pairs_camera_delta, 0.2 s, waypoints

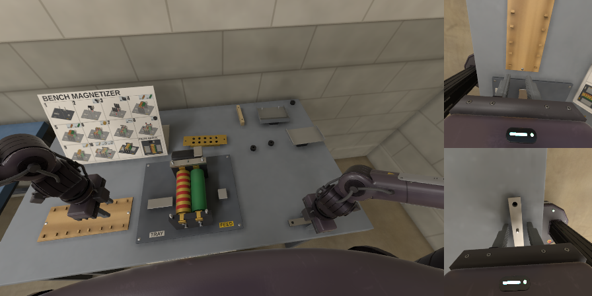R 304 260 649, 0 59 81, 14 80 -58, 38. L -360 187 566, 0 59 81, -14 -80 58, 33. Base. Camera 1510, 0 -59 -81

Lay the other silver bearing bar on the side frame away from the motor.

R: position x=+0 y=+0 z=-1 rotation rx=+0.1 ry=+0.0 rz=+0.0 grip=-5 | L: position x=+0 y=+0 z=+0 | base forward=+0 left=+0 turn_left=+0.0
